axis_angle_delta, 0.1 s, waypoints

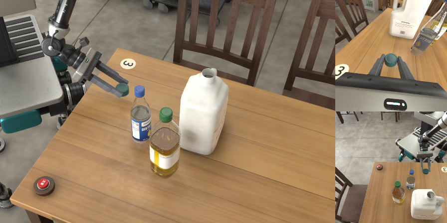R 403 363 61, 53 67 -52, 78 -62 0, 47. Camera 1453 68 1205, -59 27 -76, 39 92 2

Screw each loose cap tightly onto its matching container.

position: 8.6 5.1 13.1; rotation: -0.03 -0.01 -1.00 10.4; gripper: 3.7
